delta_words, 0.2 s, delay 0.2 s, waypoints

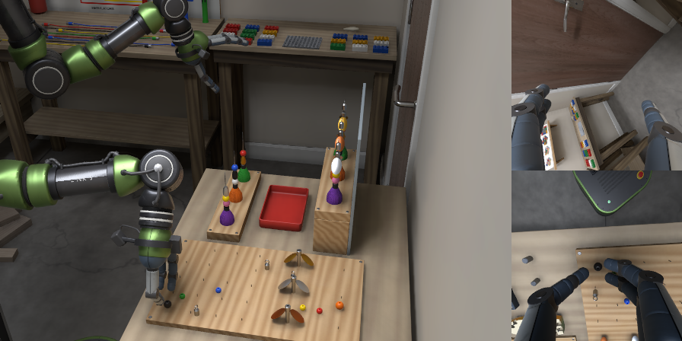R -186 782 815, 0 100 0, 16 0 99, 21, tips 0 -20 145, 12 19 146, -12 19 146. L -81 600 1487, 76 56 33, -52 83 -22, 126, tips 0 75 145, 12 -74 147, -12 -74 147. Base. Camera 826, -1 53 85, 100 1 0

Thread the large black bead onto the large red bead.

R down 24 ccw 1 open 1t500500500i500500500m500500500 L tipaway 0 B500500500
